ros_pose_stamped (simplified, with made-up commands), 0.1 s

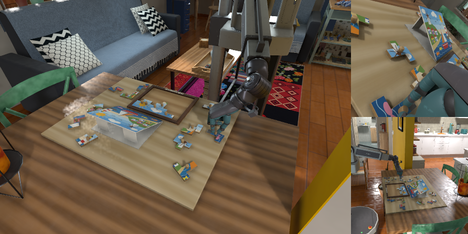R 615 4 39, 1 0 -100, 26 -96 0, 0, tips 16 39 122, 18 62 122, 6 36 87, -9 31 78, -19 32 70. Base. Camera 1240 93 596, -72 -31 -63, -39 92 0
pose: {position: {x: 0.6147, y: 0.0036, z: 0.0386}, orientation: {x: 0.991, y: 0.134, z: 0.002, w: 0.001}}
gripper: {position: 0.0000}
thumb: {thumb_x: 0.0156, thumb_y: 0.0390, thumb_z: 0.1224}
index: {index_x: 0.0179, index_y: 0.0615, index_z: 0.1223}
middle: {middle_x: 0.0060, middle_y: 0.0364, middle_z: 0.0872}
ring: {ring_x: -0.0088, ring_y: 0.0313, ring_z: 0.0782}
little: {little_x: -0.0186, little_y: 0.0320, little_z: 0.0704}
base: {forward: 0.0000, left: 0.0000, turn_left: 0.000}

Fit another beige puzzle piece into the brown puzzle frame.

pose: {position: {x: 0.6149, y: 0.0035, z: 0.0440}, orientation: {x: 0.991, y: 0.134, z: 0.002, w: 0.001}}
thumb: {thumb_x: 0.0146, thumb_y: 0.0458, thumb_z: 0.1204}
index: {index_x: 0.0181, index_y: 0.0583, index_z: 0.1222}
middle: {middle_x: 0.0060, middle_y: 0.0362, middle_z: 0.0871}
ring: {ring_x: -0.0084, ring_y: 0.0313, ring_z: 0.0779}
little: {little_x: -0.0183, little_y: 0.0321, little_z: 0.0707}
